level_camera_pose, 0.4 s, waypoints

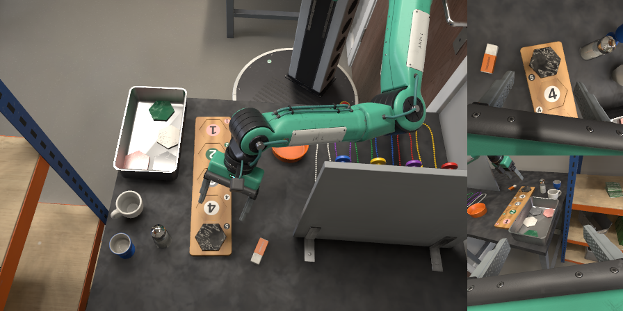R -339 692 837, 24 39 -89, -95 -9 -30, 110. L -25 845 315, -28 87 -41, -92 -12 37, 89. Camera 961, 0 89 46, 100 0 0
R415673459524539411405491470110 L494711329472587459408488537089

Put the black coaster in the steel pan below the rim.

L489720323473584453413501550089
